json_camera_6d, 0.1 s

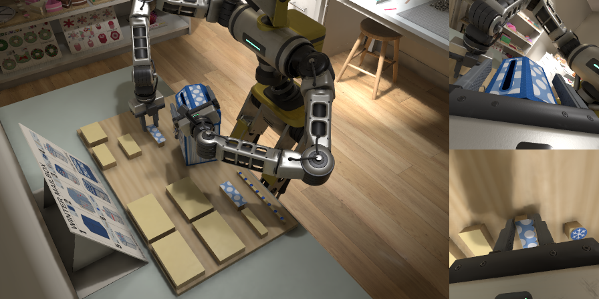R -262 -84 1482, -1 71 70, 83 -38 41, 34. L -101 -153 1273, -27 -67 69, 90 -43 -7, 110. Base. Camera 1018, 2 -72 -70
{"right": {"position": [-0.262, -0.084, 1.482], "rotation": [-0.555, -0.588, 0.588, 0.831, -0.380, 0.405], "gripper": 0.034}, "left": {"position": [-0.101, -0.153, 1.273], "rotation": [-0.341, -0.604, -0.720, 0.901, -0.429, -0.067], "gripper": 0.110}, "base": [0.000, 0.000, 0.000]}

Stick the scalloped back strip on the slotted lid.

{"right": {"position": [-0.262, -0.084, 1.482], "rotation": [-0.554, -0.589, 0.588, 0.832, -0.379, 0.405], "gripper": 0.030}, "left": {"position": [-0.100, -0.150, 1.279], "rotation": [-0.341, -0.605, -0.720, 0.901, -0.429, -0.066], "gripper": 0.110}, "base": [0.000, 0.000, 0.000]}
